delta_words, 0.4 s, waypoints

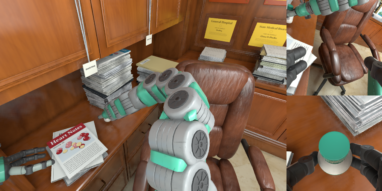R -232 676 697, -37 70 61, 85 0 53, 39, tips 0 -28 145, 12 27 146, -12 29 146. L -328 463 276, 71 40 59, 71 -42 -57, 89, tips 0 55 146, 12 -50 147, -12 -50 147. Camera 1506, 0 60 80, 100 0 0

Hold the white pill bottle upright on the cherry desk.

R right 98 down 2 away 11 tipnear 1 ccw 9 close 14t500515495i500489497m500487497 L right 54 down 39 away 73 tipnear 9 ccw 5 tipleft 10 close 5t500497500i500501500m500501500
